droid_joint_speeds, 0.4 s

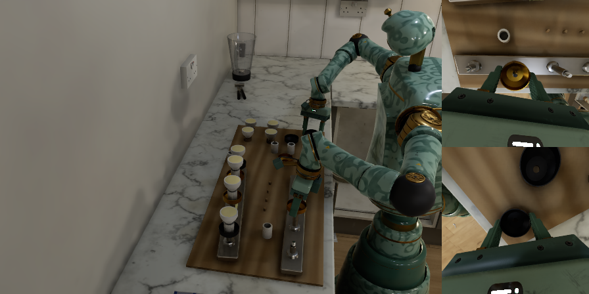R joints 108 72 -124 134 97 -72 13, 340 -272 937, 7 16 -99, 93 -36 0, 56. L joints 111 81 -108 132 111 -94 68, 376 339 1023, 17 -3 -98, -20 -98 0, 56. Torso joints 357. Base. Camera 373 1375 1821, 18 -84 -51, -98 -20 -1

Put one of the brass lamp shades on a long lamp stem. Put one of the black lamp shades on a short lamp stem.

[0.00, 0.00, 0.00, 0.00, 0.00, 0.00, 0.00, 0.54, -0.02, -0.01, -0.01, -0.01, -0.03, 0.03, -0.01, 0.35, 0.000, 0.000, 0.000, 0.000]
